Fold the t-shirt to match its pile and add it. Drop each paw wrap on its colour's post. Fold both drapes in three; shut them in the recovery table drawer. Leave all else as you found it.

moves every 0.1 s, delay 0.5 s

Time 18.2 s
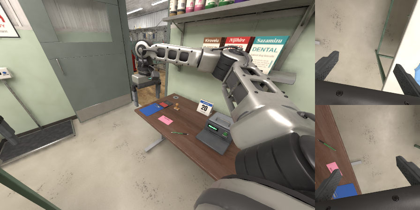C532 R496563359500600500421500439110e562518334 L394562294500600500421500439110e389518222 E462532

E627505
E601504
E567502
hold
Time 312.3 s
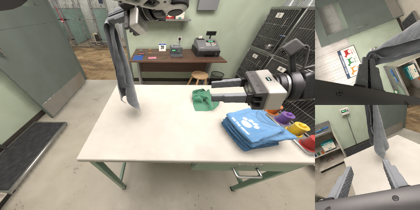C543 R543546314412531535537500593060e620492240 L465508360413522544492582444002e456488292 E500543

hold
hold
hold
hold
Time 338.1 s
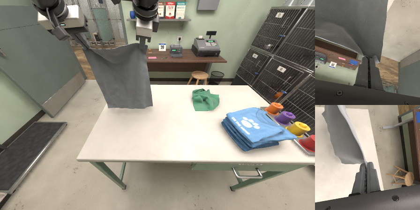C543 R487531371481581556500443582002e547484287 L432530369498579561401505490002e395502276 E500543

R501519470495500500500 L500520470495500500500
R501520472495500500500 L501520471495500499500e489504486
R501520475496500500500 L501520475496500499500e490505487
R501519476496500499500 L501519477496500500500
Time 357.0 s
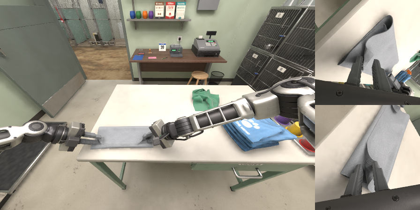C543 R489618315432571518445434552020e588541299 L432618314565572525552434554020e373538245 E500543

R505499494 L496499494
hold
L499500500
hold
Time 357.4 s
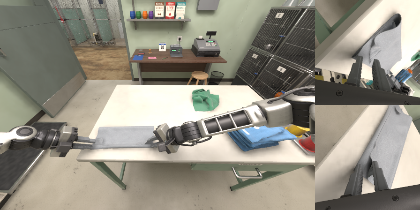C543 R494618309432571518445434552020e595545295 L427618309565572525552434554020e372536239 E500543

hold
R500497501499503500520 L500497501499497500517
R500493502497506501500 L501493501497494499500
R501489502495509501500 L501488502495490498500
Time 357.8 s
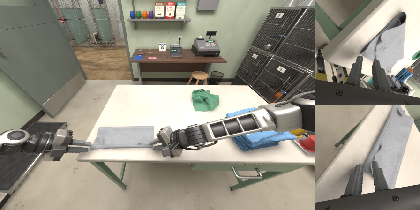C543 R497617307432571518446434552020e598546293 L425617306565572525552434554020e372535236 E500543

R502487503494511500500 L502485503494488498500
R502485504494511501500 L502485503494487498500
R502485504494511501500 L503486503494486498500
R502486504494512501500 L504486503494486498500
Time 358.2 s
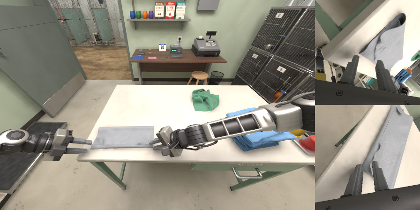C543 R497617307432571519447435554034e598546292 L425617306564572526550434556037e372535236 E500543

R502487504494512500500 L504486503494487497500
R503488504493511500500 L505487504494487497500
R503487504494511501500 L505488504494487498500
R504488504494512501500 L505489504493486498500
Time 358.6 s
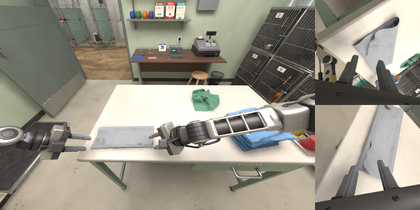C543 R497611308435572523458440568040e600546291 L426610307561572532537439570037e372533232 E500543

R504489503494512501500 L505489504493486497500
R504490504494511501500 L506490504494487497500
R505491504494511501500 L506491504494487497500
R505491504494511500500 L506492505494486498500
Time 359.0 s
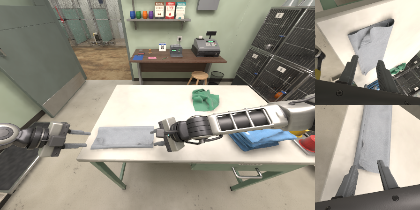C543 R499605310439574527471447579040e602545290 L428605309557573537519444581037e372531229 E500543

R505491505494510500500 L507493505494486498500
R506492505494510501500 L508493505494486497500
R508492505495510501500 L508493505495486497500
R508492504495510500500 L509492505495486497500
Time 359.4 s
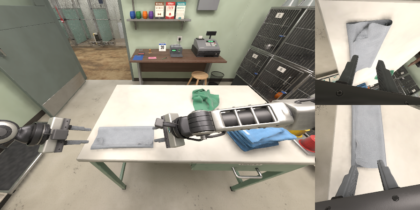C543 R500600312443576531487454588040e602545290 L430600310552575541500452588037e372531228 E500543

R508492504494510500500 L510492506494486497500
R510492504494510501500 L510493506494486497500
R511492505495510501500e505492497 L511493506495486497500
R512493505495510500500 L512494506495486497500
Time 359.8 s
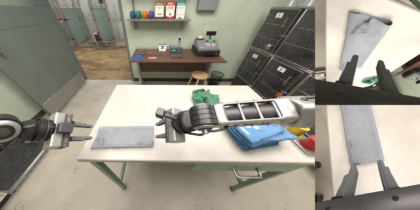C543 R503596313447578533502462593040e603543289 L433597312546577544480460590037e372531230 E500543

R512493505495510500500 L513494506495486497500
R513493505494510501500 L513494507494486497500
R514494504494510501500 L514494507494486498500
R515494505495510500500 L515494507495486498500e503503526
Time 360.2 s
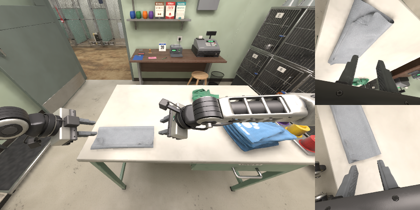C543 R507593315451581534516470594040e605542288 L437593315539579547460469586037e372532234 E500543

R515494505495510500500 L515495507495486497500
R516494505495510501500 L515495507495487497500
R517495506494510501500 L516496507494487497500
R517495506494510500500 L517496508494486497500
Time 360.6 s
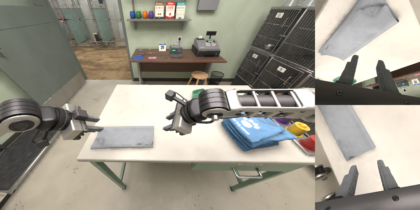C543 R513590317456583534531478593040e607539287 L443590318532582548442477578037e373535242 E500543

R518495505495510500500 L517497508495486498500
R518496505495510501500 L518497508495486498500
R519497505494510501500 L519498508495486497500
R520497506494510500500 L519498508495487497500
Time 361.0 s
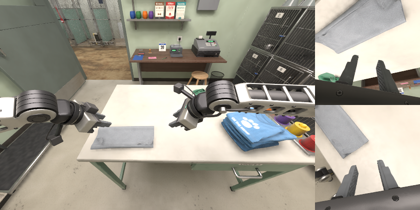C543 R520587319460585534545486588040e611537284 L450588321526584547426485566037e375536253 E500543

R519497506495510500500 L518498508495487498500
R515498504496508500500 L515499507496489498500e515498522
R510499503497505500500 L511500505497493498500
R505499502499503500500
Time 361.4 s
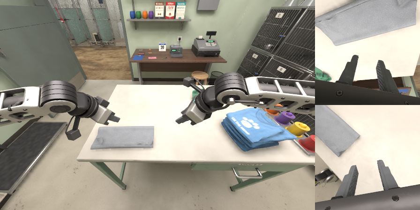C543 R527585322465588532558494581040e614535280 L458587324519587545414493550037e381538267 E500543

L501500500499499500500
R500500499500500500500
hold
B500500499
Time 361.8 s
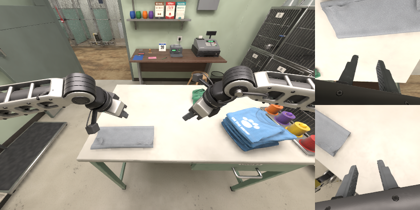C543 R535584324468590530568499573040e617534276 L465586327514590542406499534037e388539278 E500543

R500500500 B500500490
B500500474
R502500500 L502500500 B500500457
B500500445
B500500438
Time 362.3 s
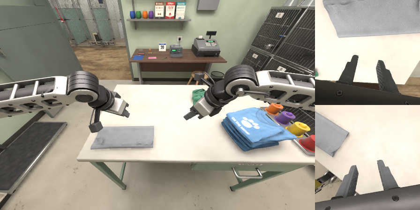C543 R536584324469590530569500572040e618534276 L465586328514590541405500532037e390539280 E500543

B500500438
B500500444
B500500456
B500500473
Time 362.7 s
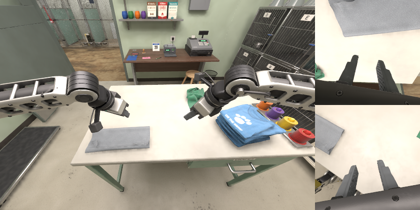C543 R536584324469590530569500572040e618534275 L466586328514590541405500533037e390539280 E500543

R499500500 L499500500
R498500500 L498500500
hold
hold
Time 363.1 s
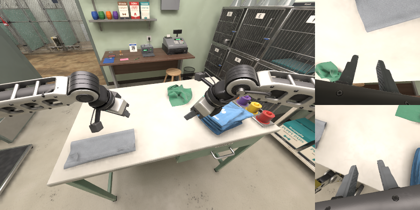C543 R536584324469590530569500572040e618534275 L466586328514590541405500532037e390539281 E500543

hold
R500501500 L500501500
R500506500e500506500 L500506500e500506500
R500514500e500514500 L500513500e500514500
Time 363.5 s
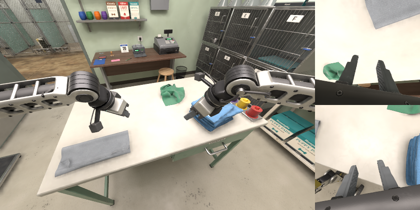C543 R536584324469590530569500572040e618534276 L465586328514590541405500532037e390539280 E500543

R500521500e500520500 L500521500e500520500
R500525500e500523500 L500525500e500523500
R500525500e500524500 L500526500e500524500
R500524500e500523500 L500524500e500523500
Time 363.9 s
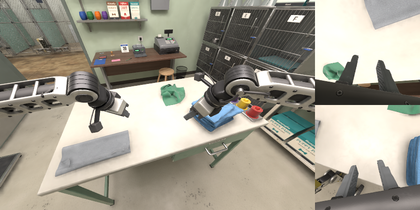C543 R536584324469590530569500572040e618534276 L465586328514590541405500533037e390539280 E500543

R500522500e500522500 L500522500e500522500
R500521500e500522500 L500521500e500522500
R500519500e500521500 L500519500e500521500
R500514500e500517500 L500514500e500517500
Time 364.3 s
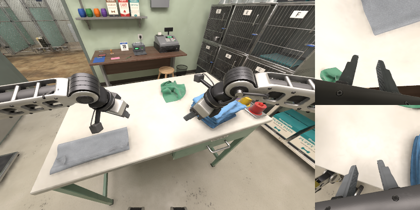C543 R536585324469590530569500572040e618533276 L465587328514590541405500533037e390538280 E500543

Re500509500 Le500509500
hold
R500500500
hold
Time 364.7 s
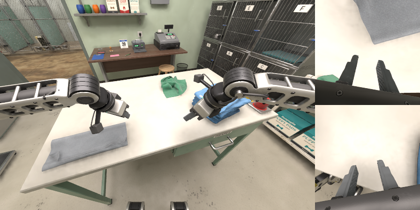C543 R536585324469590530569500572040e618534276 L465588328514590541405500532037e390538280 E500543

hold
R503495502500501500500 L511500508
R506488505 L523498517501499500500
R509482508501502501500 L533497525503498499500
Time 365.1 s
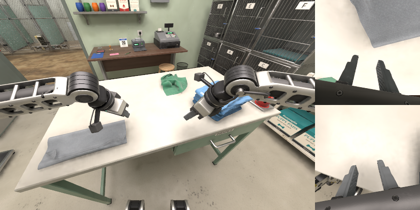C543 R536584324469590530569500572040e618535276 L465586328514590541405500532037e390539280 E500543

R511479509501503501500 L539497529503498499500
R513478510501503501500 L541497531503498499500e540499530
R514480511501503501500 L540496531503499499500
R514480511501504501500 L537497529503499499500
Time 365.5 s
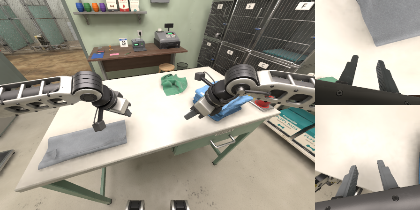C543 R537583324469590530570500571040e618535276 L469587330514590541405500532037e392540282 E500543

R514481511501503501500 L535498528503498499500
R515482511502503501500 L532499528503498499500
R515484511502503501500 L530498527504498499500
R515485512501503501500 L528498526504498499500
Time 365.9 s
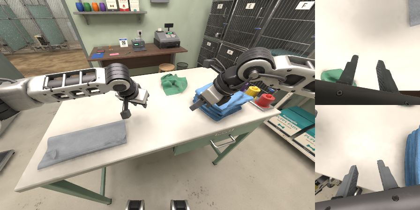C543 R541573328469589533573500569040e620531273 L485585342514588545404500529037e407540295 E500543

R516485513501503501500 L526499525503498499500
R516487512501504501500e502494496 L523500524503499499500
R516488512501504500500 L521500523503499499500
R516489513501503500500 L518500522503498500500
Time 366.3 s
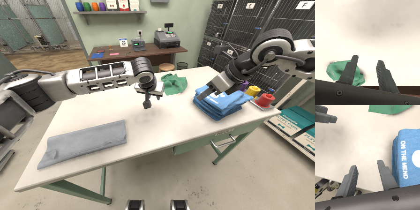C543 R548565333469588536576500565040e621529271 L500584355513586549404500527037e423540303 E500543

R517490513501503501500 L516500521503498500500
R518491513501503501500 L514499520503498499500
R518492513501503501500 L512499519503499499500
R517493513501503501500 L510502518503499499500
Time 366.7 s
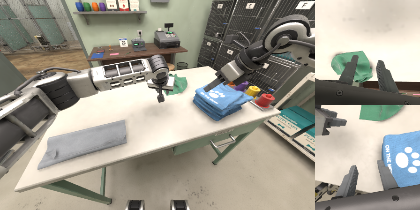C543 R555559339470587539579500561040e622528269 L511584365513584553403500524037e437541306 E500543

R517494513501502501500 L508505517503499499500
R518495514501501500500 L505517516
R519497514 L503529515
R515498511 L502529512
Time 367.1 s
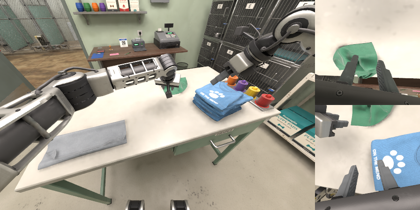C543 R562555344471586542582500557040e623527268 L518584375512582557402500521037e449540306 E500543

R511499508 L501521508
L500511503
R501500501
L500500500
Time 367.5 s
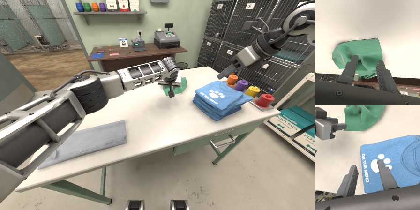C543 R570552350471585544583500555040e623527268 L521589382512580559402500520037e457542305 E500543

hold
L500501501
L501504503
L502507505
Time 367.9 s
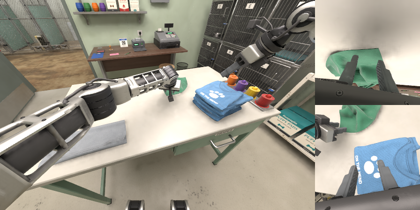C543 R574552353471585543583500555040e622527268 L522597385512580559402500521037e462547304 E500543

L503508506
L502508506
L501505504
hold
hold
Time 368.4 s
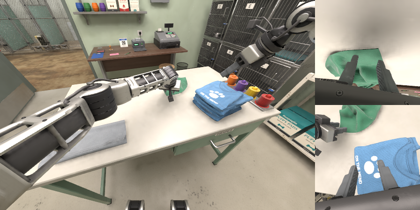C543 R574552353471585544583500555040e622527268 L522597385512580559402500520037e463547303 E500543

L500502500500499500492
hold
L500502500500500500492
hold
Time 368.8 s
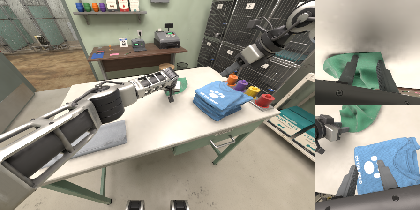C543 R574552353471585544583500555040e622527268 L523600388512580559402500521037e468548302 E500543

L499502500499500500492
hold
L499502500500500501494
hold
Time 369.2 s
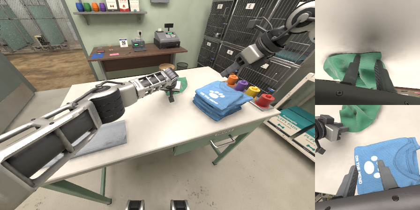C543 R574552353471585544583500555040e622527268 L523600388512579560402500520029e468548302 E500543

L499502500500500500497
L499502500499500500500
hold
hold
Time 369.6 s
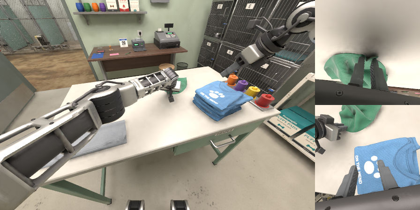C543 R574552353471585544583500555040e622527268 L523600388512580559402500520013e468548302 E500543

hold
hold
hold
hold
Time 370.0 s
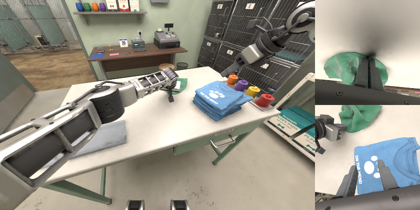C543 R574552353471585544583500555040e622527268 L523600388512579559402500520002e468548302 E500543

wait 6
L496498495
L492494489e472497508
L487490483e461493509
L485490478e461495507
L485493476498500500500
